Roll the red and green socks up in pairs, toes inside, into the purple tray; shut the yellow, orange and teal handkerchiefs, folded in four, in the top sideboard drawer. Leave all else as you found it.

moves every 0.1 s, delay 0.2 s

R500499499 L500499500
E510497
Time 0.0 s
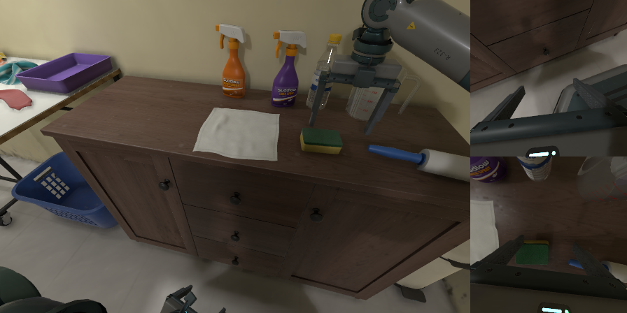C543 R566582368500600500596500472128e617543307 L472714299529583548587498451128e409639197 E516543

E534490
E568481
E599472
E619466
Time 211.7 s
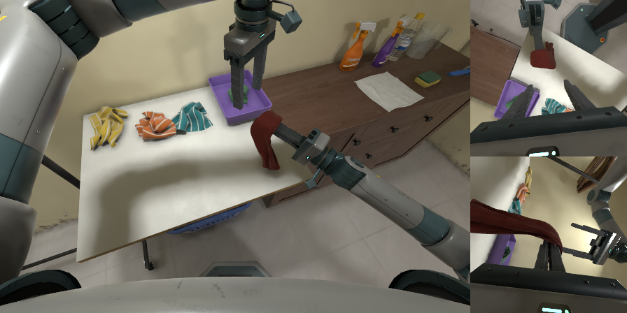C556 R517610358419483556504403476004e631624260 L505593362500600500444500417080e423539345 E500556

hold
hold
hold
hold
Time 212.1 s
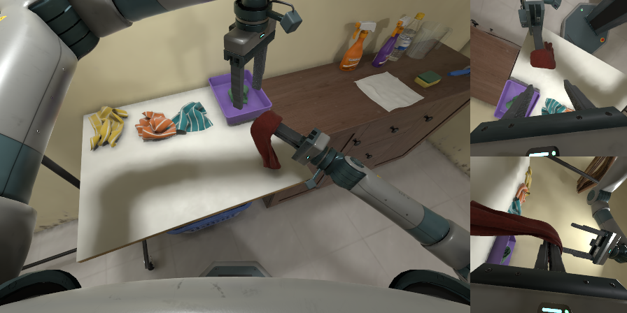C556 R517610358419483556504403476004e631624260 L505593362500600500444500417080e423539345 E500556

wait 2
R499500499496499501500
R499501499492498501500 L498499498500500500503
R499501499486497502500
R499502498481497502500 L498500498500501500496
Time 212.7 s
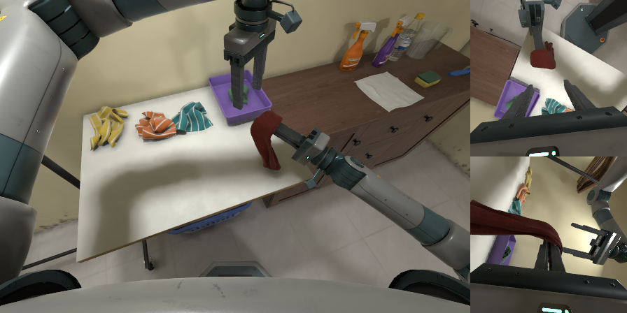C556 R517610358419484556505402479004e632622261 L505593362500600500444500417080e423539345 E500556

R500503498478498502500
R501504498477499502500 L498500498501501500497
R501504498477499502500
R500504498478500502500
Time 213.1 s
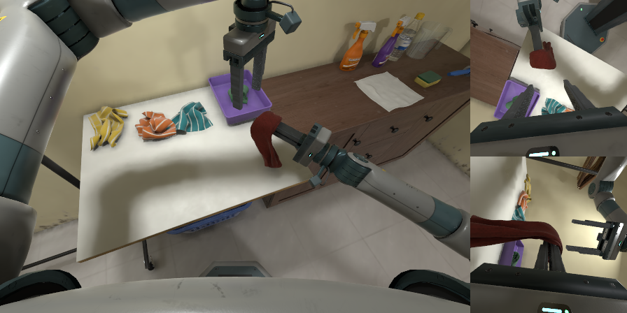C556 R517611358417494556508400501004e639612267 L505593361500600500443500418078e423540345 E500556

R500503498478500501500 L499499498
R500503498477501501500 L499500498
R501503499477502501500 L498500498500501500503
R501504498477502502500 L498500498
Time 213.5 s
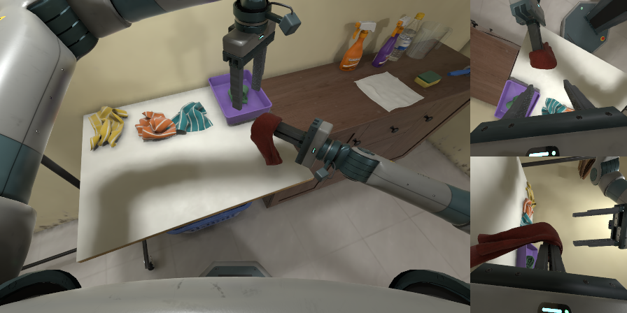C556 R517613358417507556511404527004e644601274 L505593361500600500443500418078e422540345 E500556

R501504497478503502500 L498500498500501500496
R501504497478504503500e503480512 L498500498500501500495
R500503498479504505500e501489508
R500502498480504508500 L498499498
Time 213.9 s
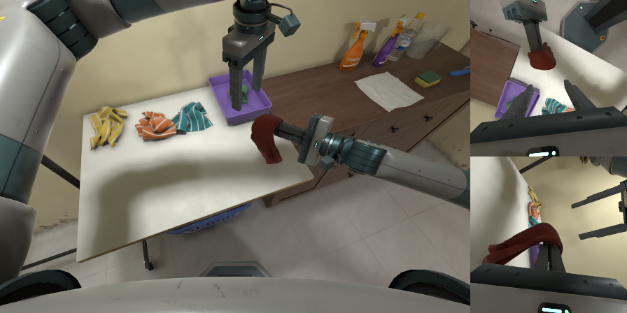C556 R518614358419520555515416552004e646593279 L505593361500600500442500419076e422540345 E500556

R499500498481505510500
R499500499481506510500 L499499498
R499500498481506511500 L499500498500501500503
R499500499481506511500 L498500497
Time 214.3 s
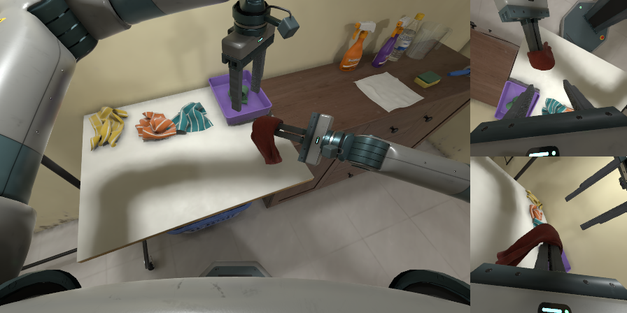C556 R518616357420525554525433570004e646593279 L504594361500600500441500419076e422540345 E500556

R500500498481506511500 L498500497500501500497
R499500498482506511500
R499500498482506511500
R499501499481506511500 L498500498
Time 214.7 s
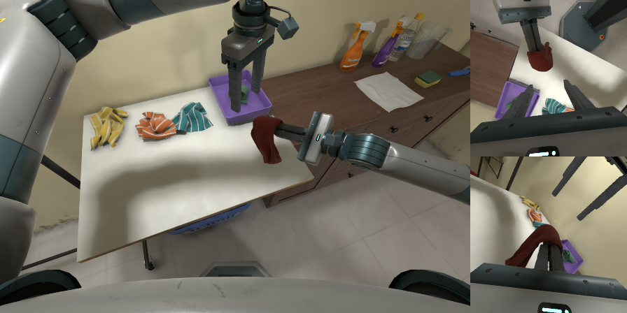C556 R518616357420527554539455580004e646595278 L504594360500600500441500420075e422540345 E500556

R500500499481506511500 L498500498500501499500
R499500499481506511500
R499500498482507511500
R499501498482507511500 L499500498500501500503
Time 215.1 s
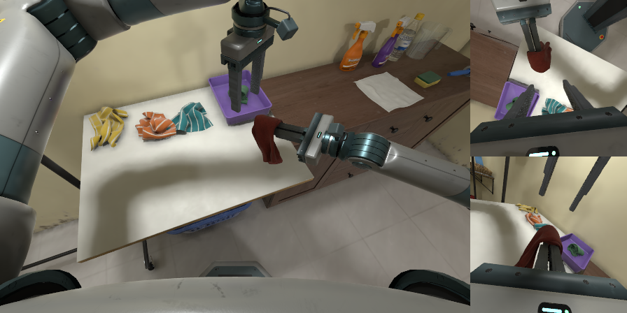C556 R519616357420528553549479585004e645597277 L504594360500600500440500420075e421541345 E500556

R500501498482507511500
R500500499481507511500 L499500497500501500495
R500500499481507511500
R499500499481507511500 L498499498
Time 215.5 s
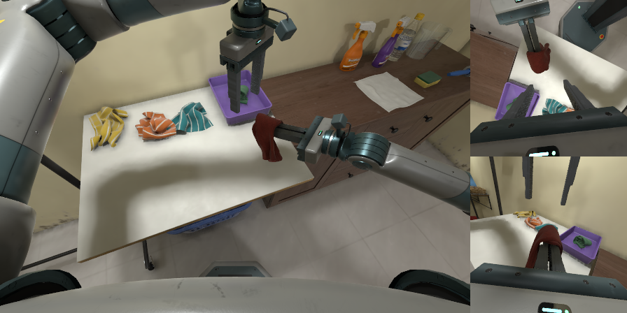C556 R519617357421529553557505582004e644600275 L504594360500600500439500421076e421541345 E500556

R499500499482507511500 L498499498
R499501498482507511500 L498500498
R499500498482507511500 L498500498500501500500
R500501498482507511500 L498500498500501500503
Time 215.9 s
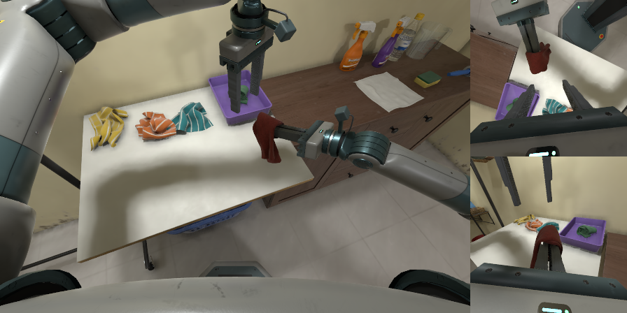C556 R519617357421531553561531573004e642603274 L504595359500600500439500421073e421541345 E500556

R499500499482507511500
R499500499482507511500 L498500498501501500495
R499500499481507511500
R500500499481507511500
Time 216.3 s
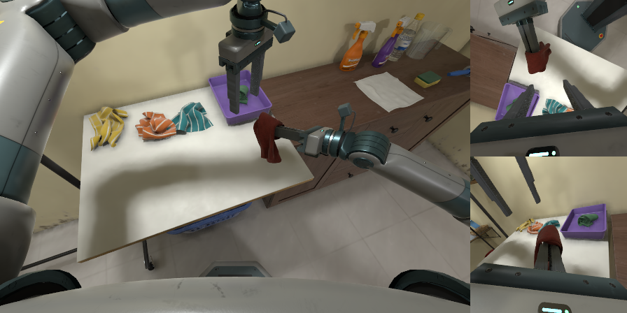C556 R519618357421532553561554558004e641607273 L503595359500600500438500421076e420541345 E500556

R500501498482508511500
R499501498483508510500 L498500498
R499500498485507509500 L498500498500501500500
R499500499488505507500 L498500498500501500503
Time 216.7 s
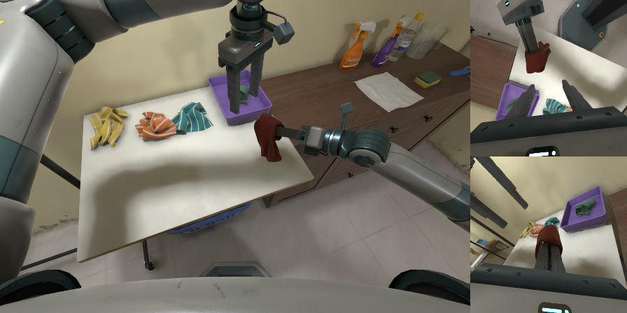C556 R519618357422533552557573538004e639610271 L503595359500600501438501422071e420541345 E500556

L499499498500501500503
R499499499497501502500 L499499498500500500495
R499499499
hold
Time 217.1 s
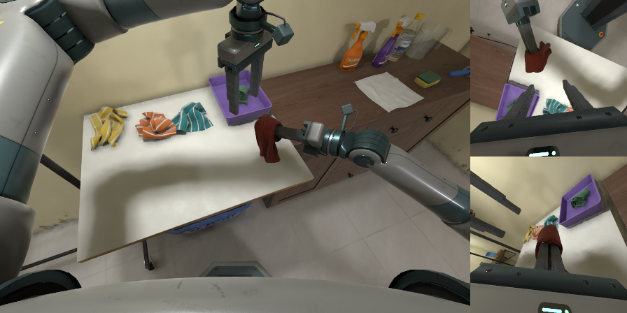C556 R519619357422534552553581525004e638612271 L503595359500600501437500422072e420541345 E500556

hold
hold
hold
R501500498501503501500 L498501498500501500500
R504500496501506503500 L496503497500502500503
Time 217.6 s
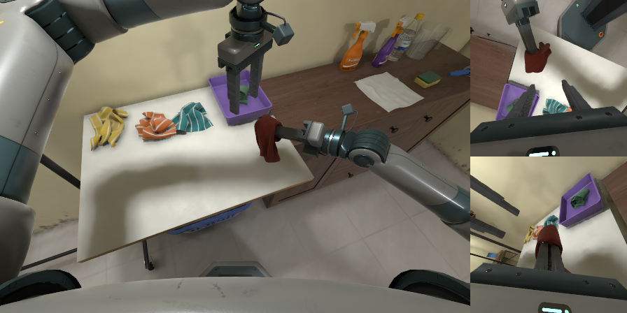C556 R519619357422534552552582525004e638612270 L503595358500600501437500422069e420541345 E500556

R506502493503511506500 L494506495500503500500
R508504491504515508500 L492507494500503500493
R509506490505517508500 L491509493500504500500
R509507491505518509500 L491509492500504500491
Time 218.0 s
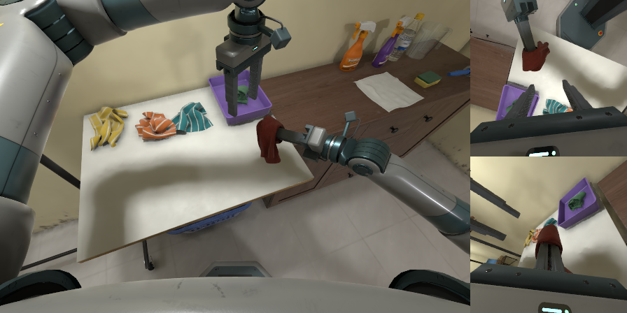C556 R522620355427527563549585521004e635620261 L501598357500600500435500424072e419543344 E500556

R508509493505518509500 L492510492500504500500
R508510494505518509500 L493510492500504500500
R507511494505517508500 L493511492500505500490
R506513493505516507500 L494511493499505500496
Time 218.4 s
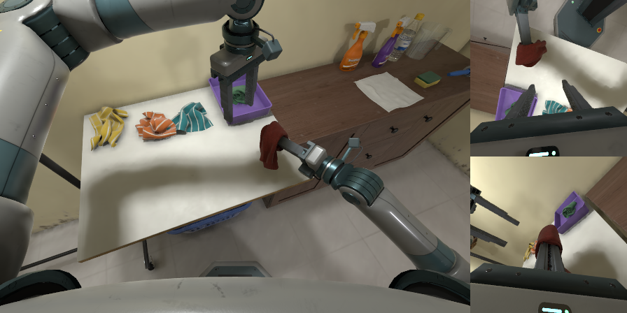C556 R525623353438517576545588517004e621636241 L499601355500600501431500427063e416545344 E500556

R502515493505512506500 L496511493499505500500
R498517492505508504500 L499511493500505500500
R495518493504505503500 L501512493500505500500
R493518493504504503500 L502513493500505500500
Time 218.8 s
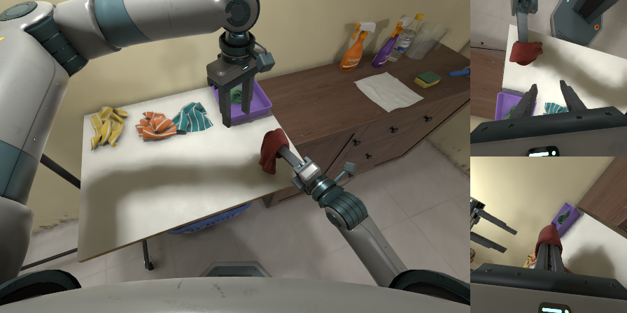C556 R526628351449508586540590516004e604645223 L498605353500600500427500432059e415548344 E500556

R491517493504504503500 L502512493500505500500
R489517493504503503500 L501512492500506500496
R487517493502502502500 L501511492500505499500
R486516493500501502500 L501512492500505499500
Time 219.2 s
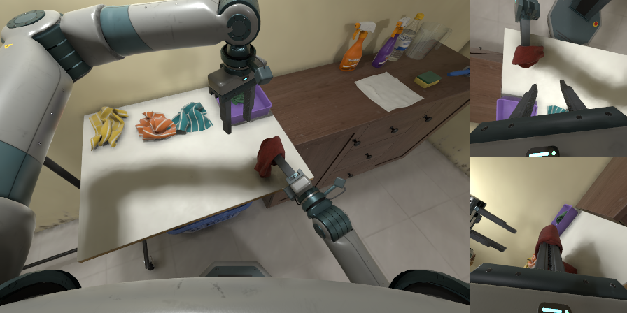C556 R523634349453502588538591519004e594648215 L499610351500600500423500437056e415551344 E500556

R485514493499501502500 L502512492500505500500
R483514493499500502500 L502511492500505500500
R482512492499500503500 L503511492500505500500
R482511492499500503500 L502511492500505500497
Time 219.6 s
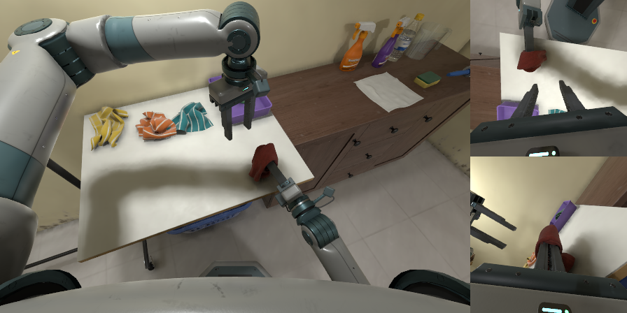C556 R518640346454501589536591518004e587649211 L499614349500600500419500442055e415554344 E500556

R481510492498500503500 L502511492500505500507
R480508493498500504500 L502511492500505500500
R479507492497500505500 L503511492500505500500
R480507492497500505500 L503511491500504500500
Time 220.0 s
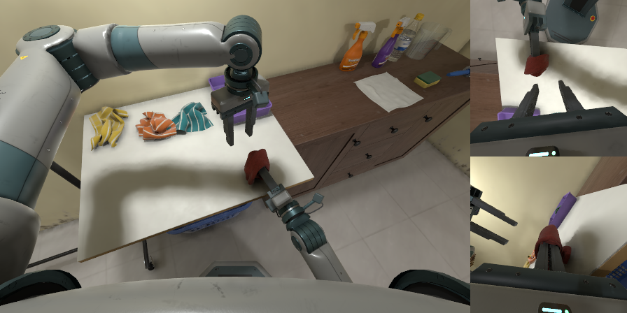C556 R512644344454500589533593517004e581650208 L500618346500600500415500447052e416557344 E500556

R479506491497499505500 L503510491501504500500
R480505492497499506500 L503510491500504500503
R482503493498500505500 L503509493500504500500
R487502495498500504500 L502507494500503500495
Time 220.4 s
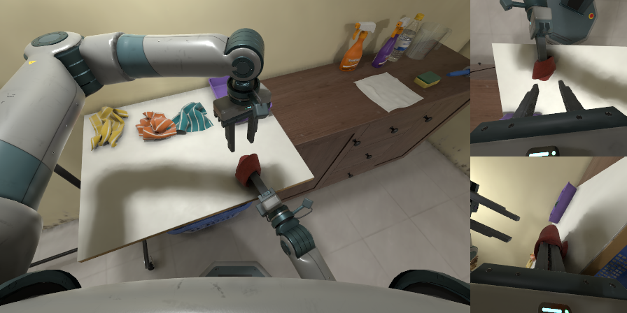C556 R504646341454501589526596513004e574651206 L502623343500600500412500452055e417560345 E500556

R492500496
R496500497
hold
hold
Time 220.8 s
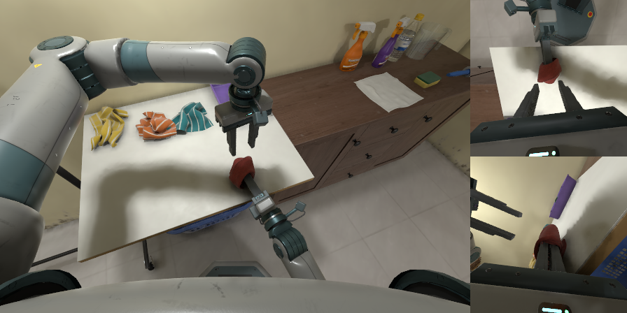C556 R501647340454501589523597512004e570651204 L502624342500600500412500453050e418561344 E500556

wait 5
R501500500
hold
hold
R500499499
hold
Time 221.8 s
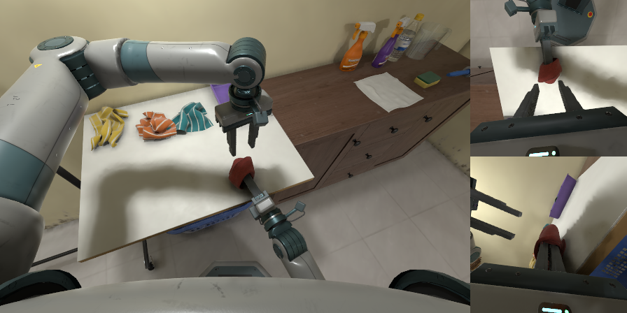C556 R501647340454501589523597512004e571651205 L502624342500600500412500453050e418561344 E500556

hold
R500499499500500502500 L502502495500500500503
R500499499499500504500 L504505490500500500496
R500500499497500506500 L507508483
R500499499496500508500 L509510479
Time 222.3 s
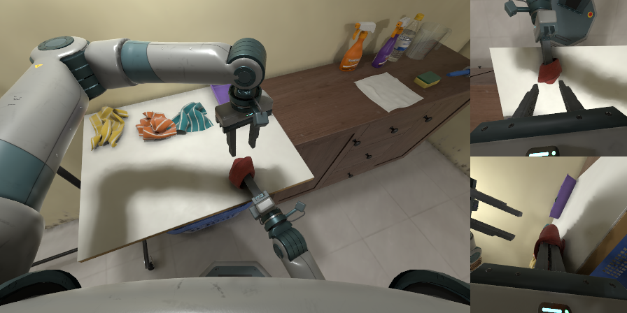C556 R501647340454500589522597511004e571651205 L503625341500600500412500453046e419561344 E500556

R500499499495500509500 L510512477
R500499499495500510500 L510513476500501499496
R500499499495500510500 L510513475
R501499499495500509500 L509513476e513508500
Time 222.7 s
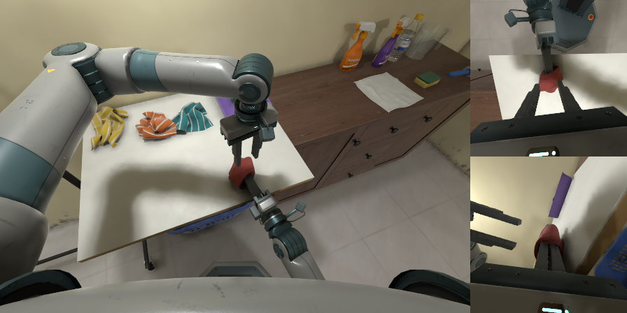C556 R501647340454500589510599505004e570651204 L507630333500600500411500454042e422565345 E500556

R501499499496500508500 L508511479
R500499499497501506500 L506507484
L504504490
R499500499499500502500
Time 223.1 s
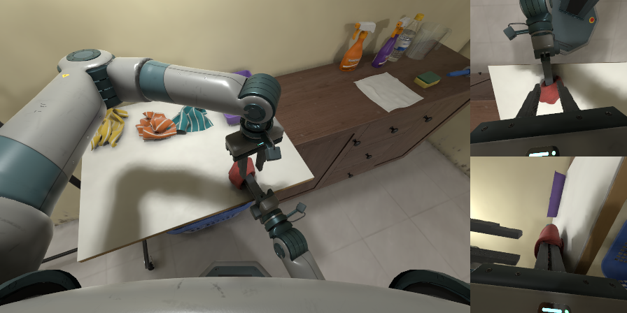C556 R502647340454500589502600501004e569651204 L509633327500600500411500454042e426568345 E500556

L500500498
hold
hold
R500499499
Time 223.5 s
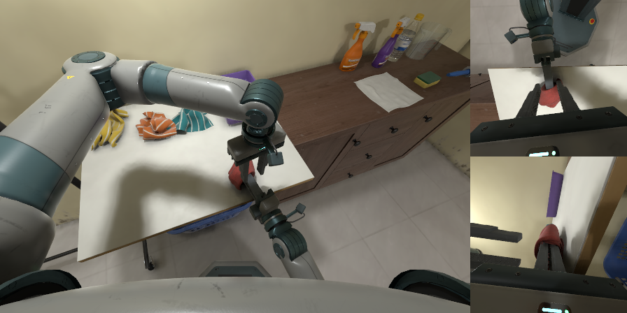C556 R502647340454500589500600500004e569651204 L509634326501600500411500454042e427568345 E500556

hold
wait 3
L500504498501500500503
L501509497501500501497
L501517496
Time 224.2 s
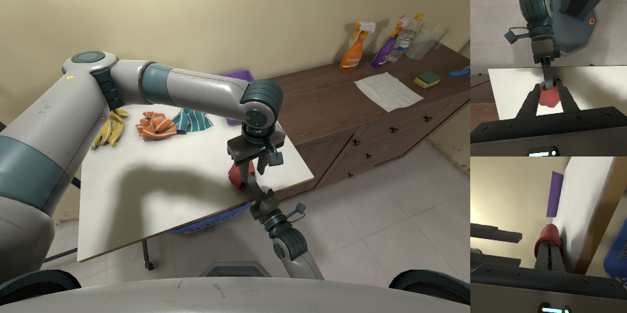C556 R502647340454500589500600500004e569651204 L509634326501600500411501454045e427568345 E500556

L501523496500499501500
L500527497
L500527498500500500497
L500527499
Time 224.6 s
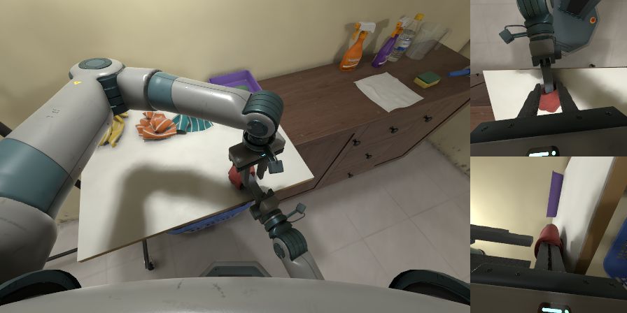C556 R502647340454500589500600500004e569651204 L510641325499600500412500453039e428573344 E500556

L500527499
L500523499
L499518499
hold
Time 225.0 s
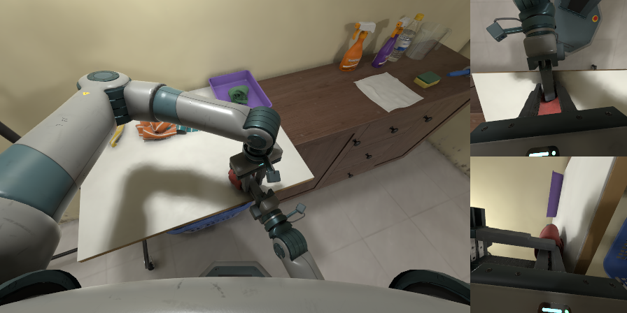C556 R502647340454500589500600500004e569651204 L510651324499600500411499454036e428579342 E500556

L500504499
hold
hold
hold
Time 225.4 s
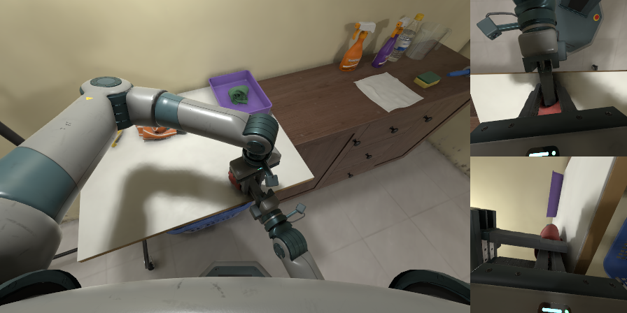C556 R502647340454500589500600500004e569651204 L510654325499600500411500454036e428580342 E500556

R500498500500500500515 L499499499500500499495
R500498500500500500506 L499499499500499499491
R500499500
L500499499
hold
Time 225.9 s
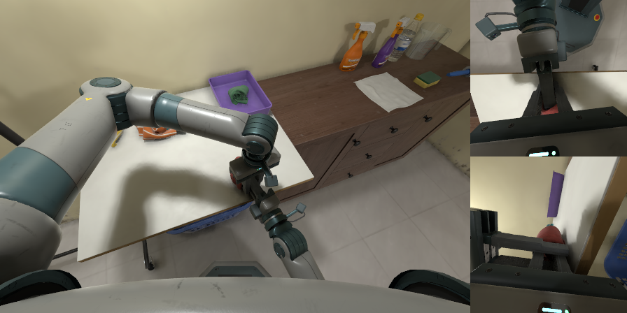C556 R502647341454500589500600500010e569651204 L510654325500600500412500453027e427581342 E500556

hold
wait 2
R501499498
R501499496 L499499500
R502499494
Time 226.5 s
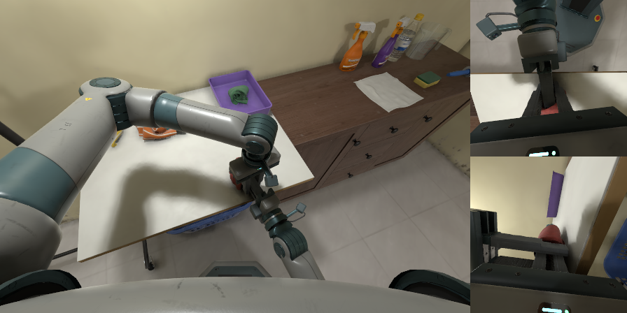C556 R502646340454500589500600500010e569651204 L510654324500600500412500453028e427581342 E500556

R502499494
R502499494 L499499500
R502499494
R502499494 L499500501500501500500
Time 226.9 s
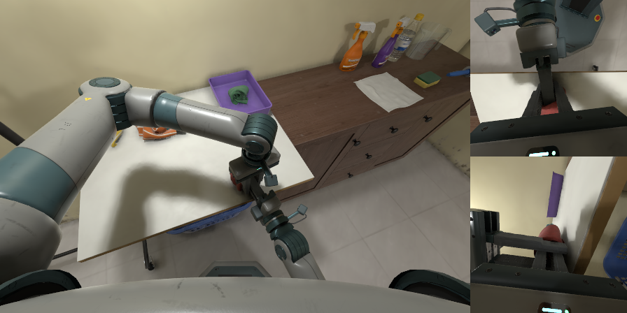C556 R503646339454500589500600500010e570650202 L510654325500600500412500453027e427581342 E500556

R503499494 L499500501
R503499494
R502499493 L499499500
R502499493 L499499500
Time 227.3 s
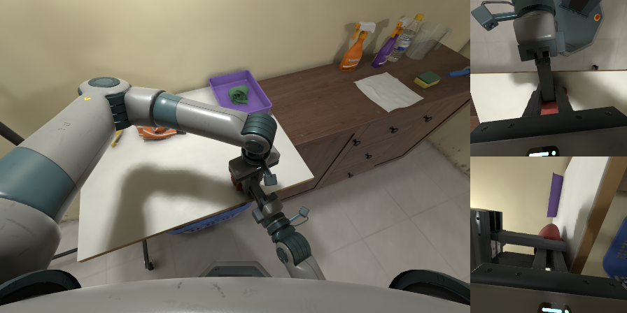C556 R504646337454500589500600500010e571649201 L510654325500600500411500454028e427580342 E500556

R502499494 L499499501
R502500494 L499499501
R502500494
R502500494 L499499500
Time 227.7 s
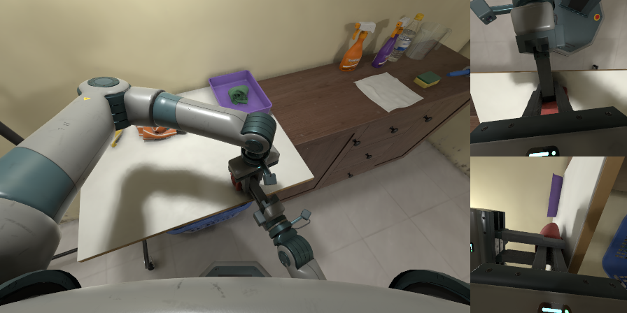C556 R504646335454500589500600500010e572648199 L509654326500600500411500454028e426580342 E500556

R502499494500500501500 L499499500
R502499494 L498499501
R502499494
hold
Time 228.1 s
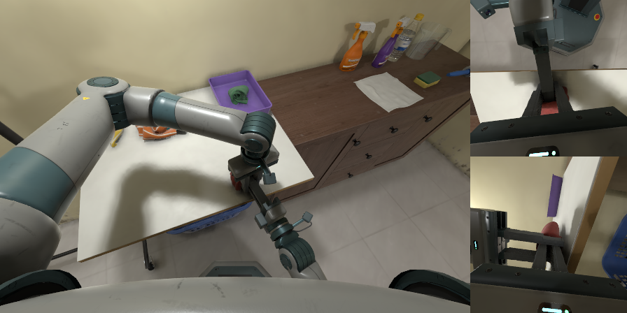C556 R505646333454500589499600500010e573647197 L509654326500600500411500454028e426580342 E500556

R501499497
hold
hold
hold
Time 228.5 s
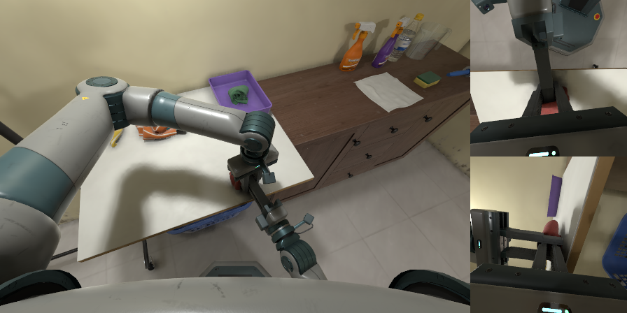C556 R506646333454500589499600500010e574647196 L509654326500600500411500454028e426580342 E500556

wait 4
R500500498
R501500496
R503500494
R504499492
R504499491501500499500
R504499490
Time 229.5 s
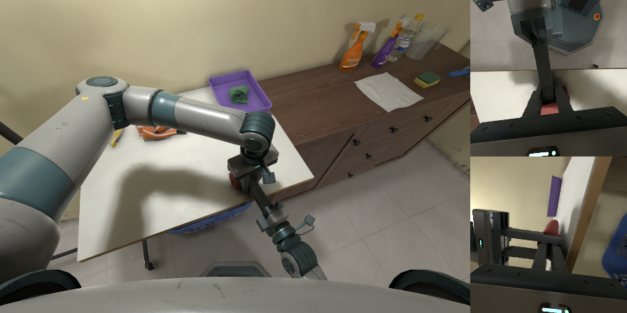C556 R507647331454500589499600500010e575646195 L509654326500600500411500454028e426580342 E500556

R504499491
R504499491
R504499491
R504499491
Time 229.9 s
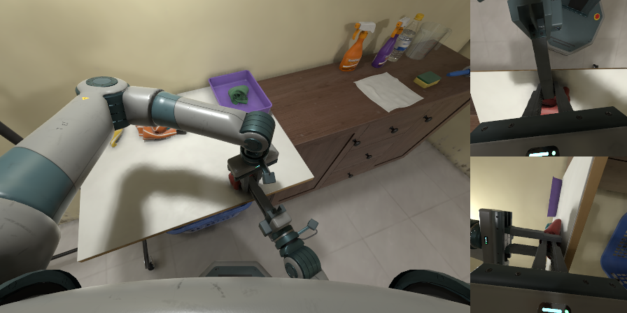C556 R508646328454500589500600501010e577645192 L509654326500600500411500454027e426580342 E500556

R504499491
R504499491
R504499491
R504499491
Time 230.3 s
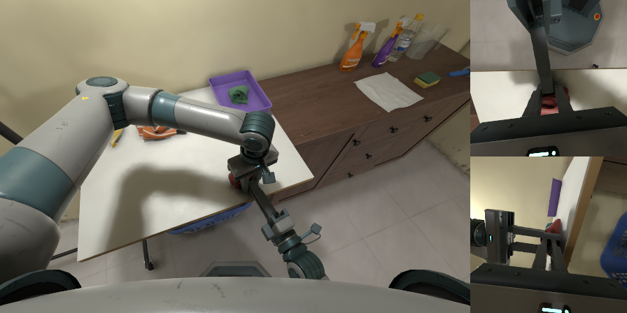C556 R510646325454500589500600501010e579643190 L509654326500600500411500454027e426580342 E500556

R504498491
R504498491
R504498491
R503499491
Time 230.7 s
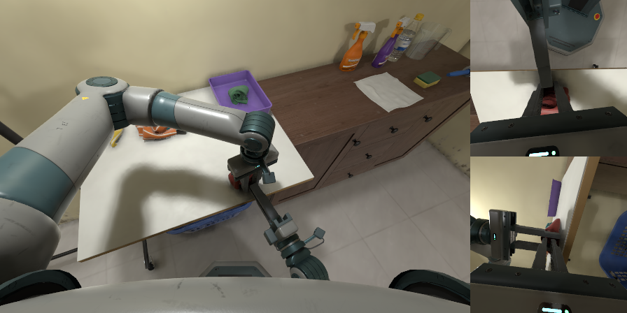C556 R511646323454500589500600501010e581641187 L509654326500600500411500454027e426580342 E500556

R503499491
R504498492
R503498493
R502498494
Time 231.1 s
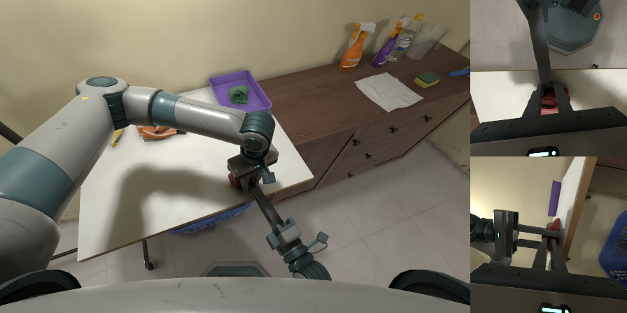C556 R512646320454500589500600501010e583639185 L509654326500600500411500454027e426580342 E500556

hold
hold
R500499499
hold
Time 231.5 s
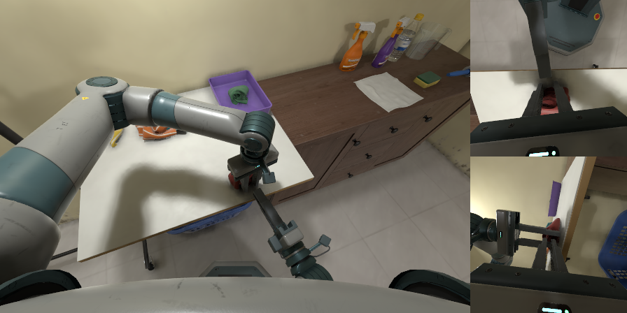C556 R513646318454500589500600501010e583638184 L509654326500600500411500454027e426580342 E500556

hold
L501496497500500501506
L503492495500500501519
L503484495
L501478496500500500512
L499474498
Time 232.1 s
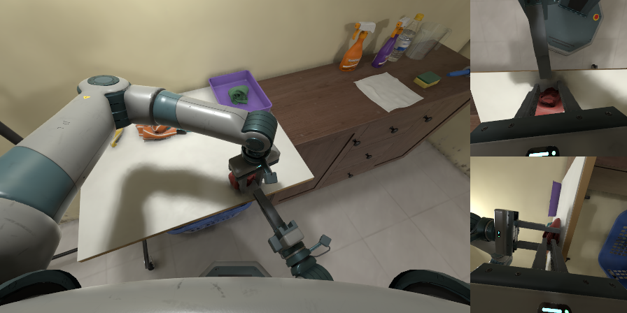C556 R513646318454500589500600501010e583638184 L510651325499600500411499454046e427579343 E500556

L498473500500500500518
L497474501502501501500
L496476504504502502523
L493480509509504504500
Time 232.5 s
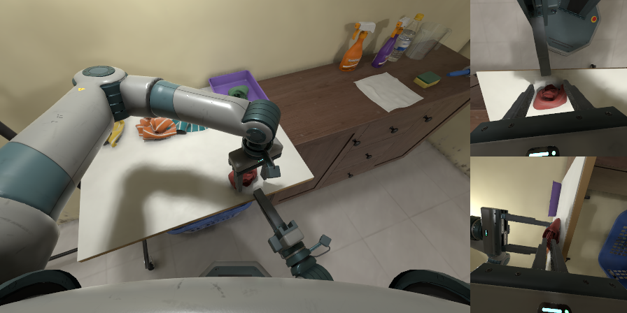C556 R513646318454499589500600501010e583638184 L509642325499600501411500454076e427573344 E500556

L491485516513506506510
L490490517513506506500
L491493515511505505500
L493496509
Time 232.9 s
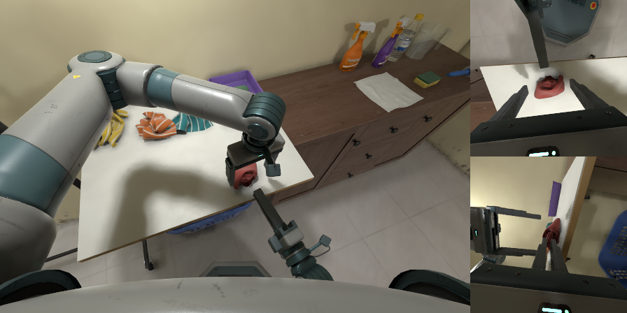C556 R513646318454499589500600501010e583638184 L507637330494599513409500460110e430566345 E500556

hold
hold
hold
hold
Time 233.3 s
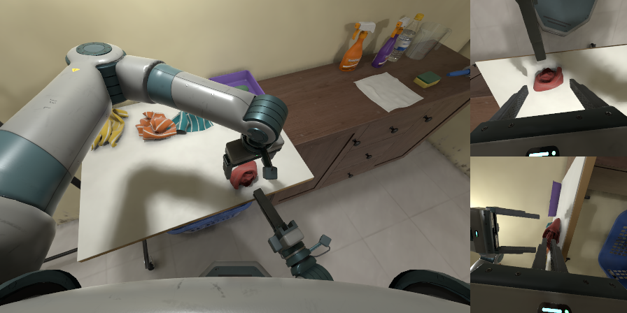C556 R513646318454500589500600501010e583638184 L505636333492598519408500462110e430564346 E500556

L499503499501499501500
L498508499502498501505
L497515498503497502500
L496520499504496502500
L496523499504497501497
L497524500503498501495
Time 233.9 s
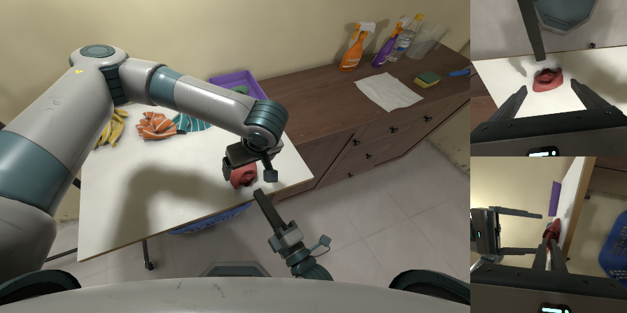C556 R513646318454500589500600501010e583638184 L505640332490597521409499459115e432567345 E500556

L498525501
L498524502
L498520502
L498515502
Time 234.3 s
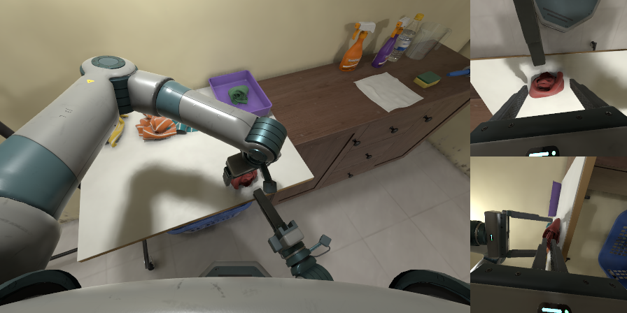C556 R513646318454500589500600501010e583638184 L504648333488596524410499457110e433573344 E500556

hold
hold
L500500499
hold
